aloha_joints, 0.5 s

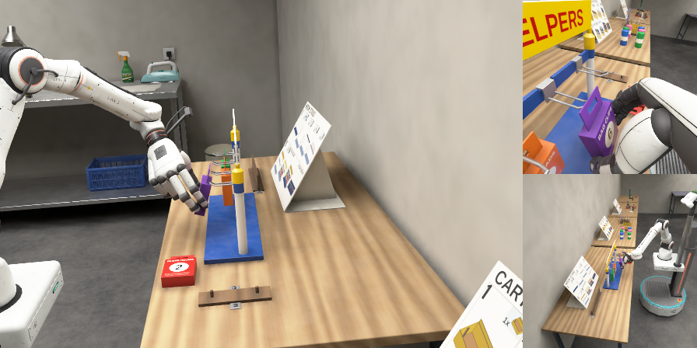R joints -53 27 94 -72 99 138, 542 316 113, 48 -2 -88, -3 -100 0, 71, tips 22 17 177, 33 110 178, 9 109 178, -14 61 79, -31 59 72. Torso joints 403. Base. Camera 605 -1061 616, 8 95 -31, 99 -10 -5
[-0.920, 0.473, 1.638, -1.262, 1.732, 2.412, 0.52, 0.022, 0.017, 0.177, 0.033, 0.110, 0.178, 0.009, 0.109, 0.178, -0.014, 0.061, 0.079, -0.031, 0.059, 0.072, 0.403, 0.000, 0.000, 0.000]

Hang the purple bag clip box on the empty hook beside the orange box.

[-0.884, 0.519, 1.583, -1.270, 1.711, 2.395, 0.41, 0.022, 0.028, 0.176, 0.033, 0.104, 0.178, 0.009, 0.104, 0.177, -0.014, 0.061, 0.079, -0.030, 0.059, 0.072, 0.403, 0.000, 0.000, 0.000]
